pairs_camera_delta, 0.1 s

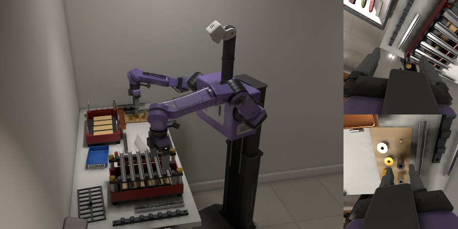R -233 -61 2306, 1 89 46, -31 -43 85, 38. L -48 185 1407, 1 89 46, -49 -40 78, 94. Base. Camera 1975, -1 -89 -46

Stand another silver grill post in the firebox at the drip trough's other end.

R: position x=+0 y=+8 z=+4 | L: position x=+0 y=+0 z=+0 | base forward=+0 left=+0 turn_left=+0.0
